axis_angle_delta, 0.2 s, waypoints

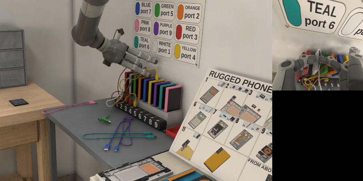R 824 -86 191, 77 -34 -54, -32 -94 13, 4, tips 0 -15 159, 30 107 171, 0 12 160, -30 95 176. Base. Camera -263 -810 473, 80 53 -29, 56 -83 4

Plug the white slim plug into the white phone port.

position: 0.1 0.1 -0.2; rotation: -0.91 0.26 0.32 1.6; gripper: 0.0; thumb: 0.0 1.2 -0.8; index: 0.0 0.1 -0.1; middle: 0.0 -1.9 -1.2; ring: 0.0 0.1 0.0
